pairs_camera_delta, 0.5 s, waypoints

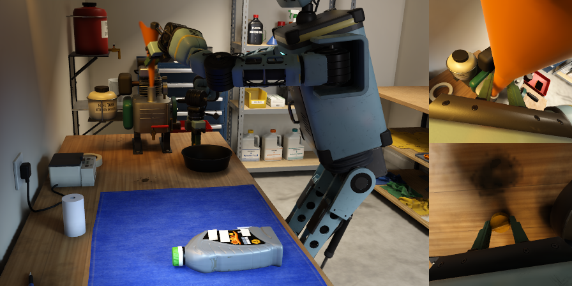R -78 16 1879, -2 96 29, 34 28 -90, 39. L -246 -314 1746, -53 35 77, 77 -19 61, 28. Base. Camera 1353, 2 -96 -29

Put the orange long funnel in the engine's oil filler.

R: position x=+0 y=+1 z=+0 rotation rx=-0.1 ry=+0.1 rz=-0.2 grip=-10 | L: position x=-1 y=+13 z=+4 grip=-1 | base forward=+0 left=+0 turn_left=+0.0
